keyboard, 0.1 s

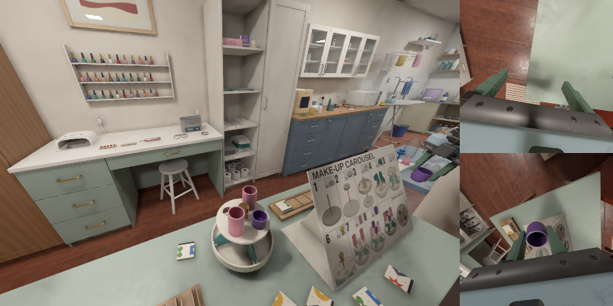R 657 288 436, -13 97 19, 25 21 -94, 40. L -477 304 -52, -1 100 1, 93 0 37, 110. Base. Camera 474, 0 44 90, 100 0 0

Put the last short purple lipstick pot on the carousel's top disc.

R> a7 r25 w3 i3 q4 l1 x3
